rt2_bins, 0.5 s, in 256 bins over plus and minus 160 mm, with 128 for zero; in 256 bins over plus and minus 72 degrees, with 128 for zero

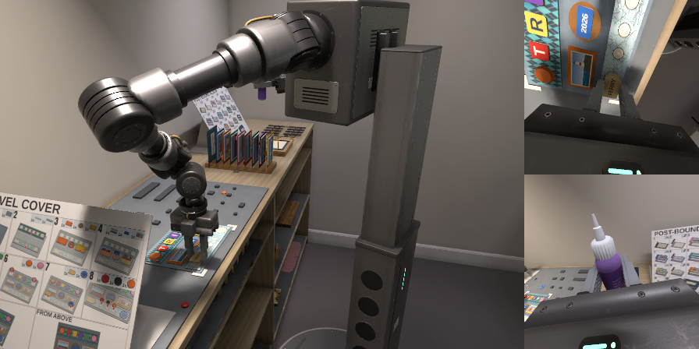R 555 -279 1215, 81 57 -14, 57 -82 0, 32. L 249 396 900, 0 0 -100, -94 -34 0, 27. Base. Camera -383 982 1467, 54 -75 -38, -81 -59 0

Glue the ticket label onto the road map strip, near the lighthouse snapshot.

0 128 128 128 128 128 128 255 128 128 119 128 128 128 169 128 128 128
